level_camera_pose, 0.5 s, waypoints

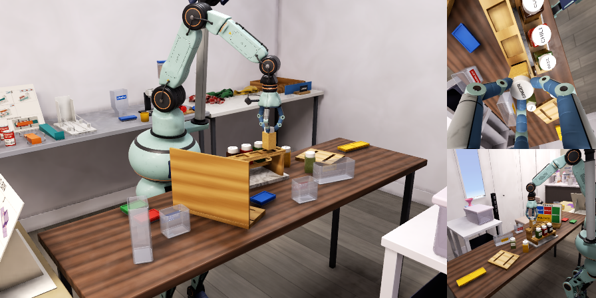R 178 443 1614, 0 100 -1, 34 1 94, 34, tips 0 -25 146, 22 13 146, -21 12 146. Base. Camera 1470, -1 31 95, 100 2 0
R544611654500600499534501594034t500500500i500500500m500500500 B500500500

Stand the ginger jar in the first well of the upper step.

R545614653500600501534499594019t500514494i482490491m519489491
